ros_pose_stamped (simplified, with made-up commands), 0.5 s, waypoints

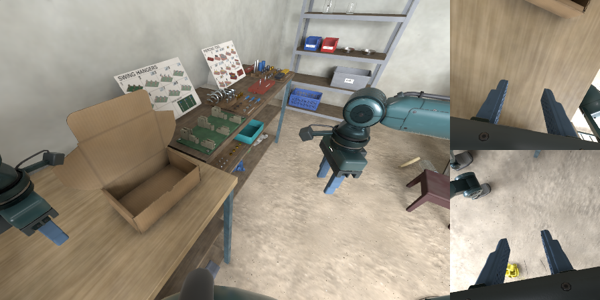R 404 -308 170, 0 1 -100, 98 -18 0, 44. L 348 323 162, 0 0 -100, -58 -82 0, 47. Base. Camera 114 -10 538, 77 -9 -63, -12 -99 0
right_pose: {position: {x: 0.4036, y: -0.3077, z: 0.1695}, orientation: {x: -0.768, y: -0.641, z: -0.003, w: 0.002}}
right_gripper: {position: 0.0441}
left_pose: {position: {x: 0.3477, y: 0.3231, z: 0.1616}, orientation: {x: -0.953, y: 0.303, z: 0.001, w: 0.001}}
left_gripper: {position: 0.0469}
base: {forward: 0.0000, left: 0.0000, turn_left: 0.000}

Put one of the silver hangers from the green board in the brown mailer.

right_pose: {position: {x: 0.4035, y: -0.3075, z: 0.1696}, orientation: {x: -0.768, y: -0.641, z: -0.003, w: 0.002}}
left_pose: {position: {x: 0.3443, y: 0.4065, z: 0.1716}, orientation: {x: -0.953, y: 0.304, z: 0.001, w: 0.000}}
base: {forward: -0.0001, left: 0.0003, turn_left: 0.000}
